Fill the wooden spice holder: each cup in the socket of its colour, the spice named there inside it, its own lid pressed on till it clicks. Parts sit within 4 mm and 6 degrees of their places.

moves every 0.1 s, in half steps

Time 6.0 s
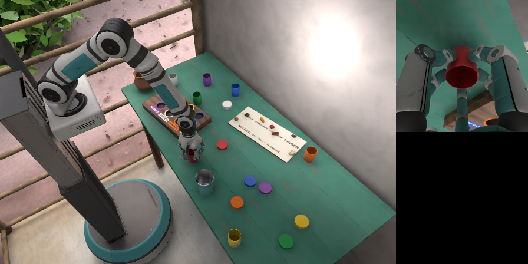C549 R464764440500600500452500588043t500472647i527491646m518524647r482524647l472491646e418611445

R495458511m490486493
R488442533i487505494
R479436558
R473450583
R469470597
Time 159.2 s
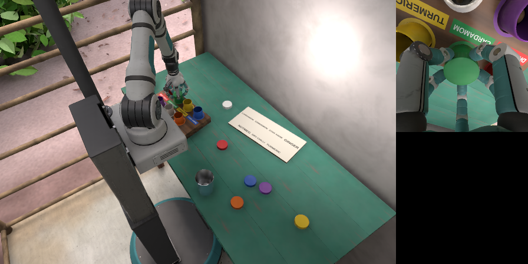C549 R443757539500600500480500598049t500468646i530490646m519526646r481527645l469490646e438608484

R500498496t500501500i500500501m500499500r500499500l501500500
R500498496t500499500i501500500m501500500r499500500l499500500
hold
Rt500500499m500500499r500500499
Rt500499500i501500500m500501500r500501500l499500500
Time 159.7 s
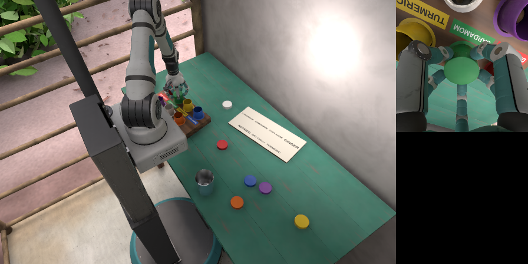C549 R443756539500600500480500598053t500465646i532489646m521527646r479528646l467489647e438608483

Rt500495500i505498500m503504500r498504500l496499500
Rt500492500i509497500m505508500r495507501l492497500
R499498497l494498500
Rt500497500i504499500m502504500r498503500
R499496497
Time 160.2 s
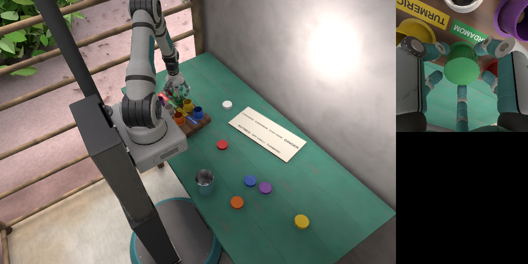C549 R443756538500600500480500598069t500458646i540486646m525535646r475535646l460487647e438608483

R502482497
R505462496
R525444495
R550432492
R574442488
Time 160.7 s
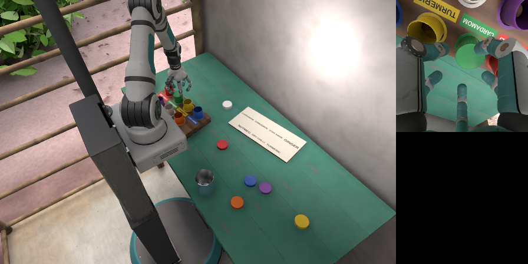C549 R449745538500600500480500598069t500458646i540487646m525535646r475534646l460487647e441601477

R592462485
R601480486
R604490486
R603496483
R603498483
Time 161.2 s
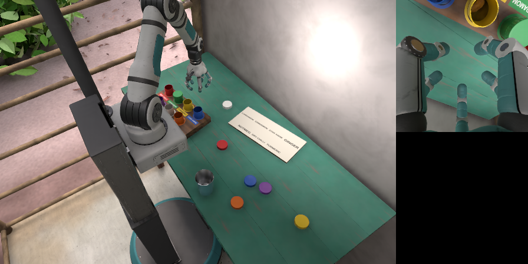C549 R477740535499600500480500598069t500458646i540487646m525535646r475534646l460487647e454599472

R602502485
R604506486
R600518485
R592534485
R574554488
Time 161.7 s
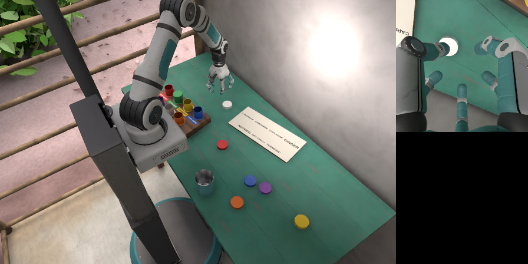C549 R505745531499600500480500598069t500458646i540487646m525535646r475534646l459487647e469607472

R550568492
R527560496
R509544496
R500522496
hold
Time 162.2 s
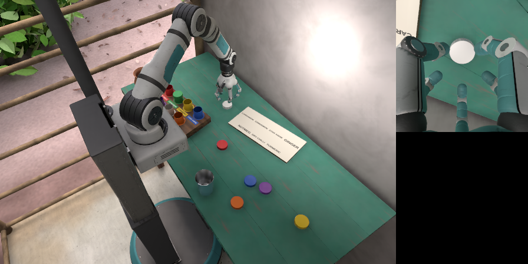C549 R512759530500600500480500598069t500458646i540487646m525535646r475534646l459487647e476618476

R499498497
hold
hold
R498508499
R498524499
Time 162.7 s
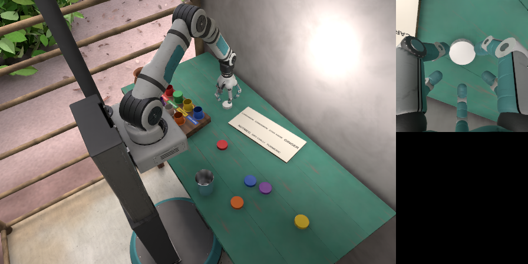C549 R512760531500600500480500598069t500458646i540487646m525535646r475534646l459487647e476618476

R499538497
R499546497
R499544497
R498538499m500499500l501500500
R498528499t500504500i496502500m498497500r502497500l504502500
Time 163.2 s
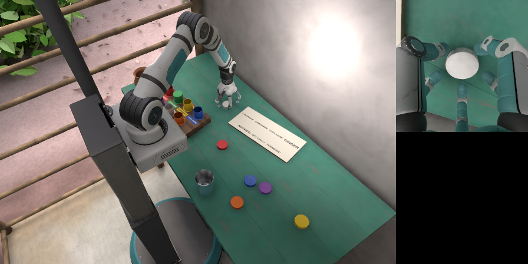C549 R512772531500600500480500598069t500458646i540487646m525534646r475534646l460487647e478627480

R499518497m498496500l505502500
R499506497t500504500i496502500m497496500l505502500
R499500497t500504500i496501500m497496500r502497500l505501500
Rt500504500i496501500m497497500l505501500
Rt500504500i496501500m497497500r502497500l505501500
